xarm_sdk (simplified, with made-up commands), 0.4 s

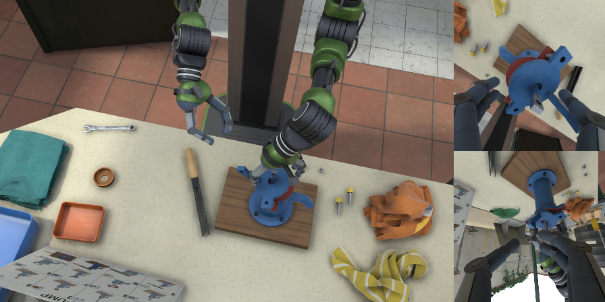R 501 -51 312, 54 62 -57, -75 66 0, 30, tips 0 -25 145, 12 23 147, -12 23 146. L 556 114 240, 0 5 -100, 49 -87 -4, 95, tips 0 57 145, 12 -55 147, -12 -56 147. Camera 1038 64 1277, -45 -8 -89, -18 98 1
right.set_servo_cartesian([501.2, -51.0, 311.6, 180.0, 55.0, -131.1])
right.set_gripper_position(204)
right.move_thumb(0.0, -24.5, 145.5)
right.move_index(11.5, 22.9, 146.6)
right.move_middle(-11.5, 22.8, 146.4)
left.set_servo_cartesian([555.6, 113.7, 240.2, -177.8, -1.5, 29.2])
left.set_gripper_position(642)
left.move_thumb(0.0, 56.8, 145.3)
left.move_index(11.5, -55.5, 147.0)
left.move_middle(-11.5, -55.6, 146.9)

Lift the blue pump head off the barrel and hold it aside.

right.set_servo_cartesian([501.2, -51.0, 311.7, 180.0, 55.0, -131.1])
right.set_gripper_position(203)
right.move_thumb(0.0, -24.0, 145.9)
right.move_index(11.5, 22.5, 146.7)
right.move_middle(-11.5, 23.1, 146.5)
left.set_servo_cartesian([559.0, 108.9, 243.3, -171.9, -4.4, 27.3])
left.set_gripper_position(708)
left.move_thumb(0.0, 61.7, 145.2)
left.move_index(11.5, -60.5, 146.8)
left.move_middle(-11.5, -60.6, 146.7)
